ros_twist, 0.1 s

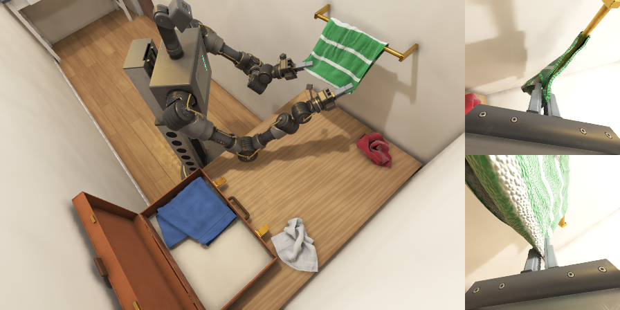R 752 -138 1124, 89 23 40, -34 -28 90, 8. L 617 14 1118, 93 -17 33, -36 -29 89, 6. Base. Camera 423 -874 1927, -14 48 -87, 99 4 -14

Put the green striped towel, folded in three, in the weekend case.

right_twist: {linear: {x: -0.027, y: -0.027, z: 0.016}, angular: {x: -0.14, y: 0.22, z: -0.03}}
right_gripper: {position: 0.005}
left_twist: {linear: {x: -0.031, y: -0.020, z: 0.017}, angular: {x: -0.13, y: 0.25, z: -0.10}}
left_gripper: {position: 0.006}
cmd_vel: {linear: {x: 0.000, y: 0.000}, angular: {z: 0.00}}
